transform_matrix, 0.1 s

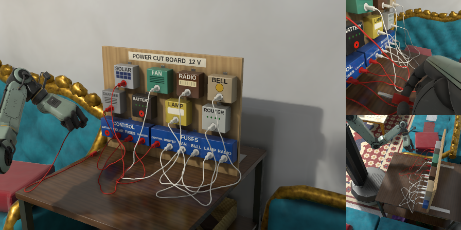R 584 116 180, 48 -2 -88, 0 -100 3, 0, tips 22 43 128, 25 70 131, 8 54 76, -14 52 68. Base. Camera -471 -949 694, 81 50 -31, 52 -85 -1
matrix: 0.877 0.003 0.480 0.584 0.017 -1.000 -0.024 0.116 0.480 0.029 -0.877 0.180; gripper: 0.000; thumb: 0.022 0.043 0.128; index: 0.025 0.070 0.131; middle: 0.008 0.054 0.076; ring: -0.014 0.052 0.068
base: 0.000 0.000 0.000

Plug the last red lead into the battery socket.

matrix: 0.868 -0.007 0.497 0.578 0.011 -0.999 -0.033 0.082 0.497 0.034 -0.867 0.214; thumb: 0.025 0.063 0.116; index: 0.028 0.051 0.119; middle: 0.008 0.053 0.076; ring: -0.013 0.051 0.067
